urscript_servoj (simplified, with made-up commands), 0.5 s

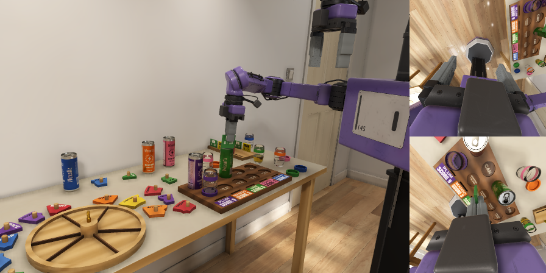R joints 93 55 95 101 -51 -114 77, 527 -242 203, 7 2 -100, 12 -99 -1, 5. L joints 151 27 67 86 95 129 -172, 411 102 476, 0 0 -100, 0 -100 0, 94. Torso joints 678. Base. Camera 872 734 466, -24 -94 -25, -97 24 4
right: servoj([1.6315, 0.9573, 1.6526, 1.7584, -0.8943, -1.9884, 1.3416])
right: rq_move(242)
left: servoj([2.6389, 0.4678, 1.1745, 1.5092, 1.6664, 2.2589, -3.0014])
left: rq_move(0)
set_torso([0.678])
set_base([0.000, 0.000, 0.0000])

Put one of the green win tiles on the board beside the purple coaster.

right: servoj([1.4875, 0.6167, 1.7099, 1.4910, -1.0733, -1.8887, 0.9862])
right: rq_move(243)
left: servoj([2.6381, 0.4662, 1.1751, 1.5081, 1.6671, 2.2588, -3.0005])
set_base([0.000, 0.000, -0.0002])
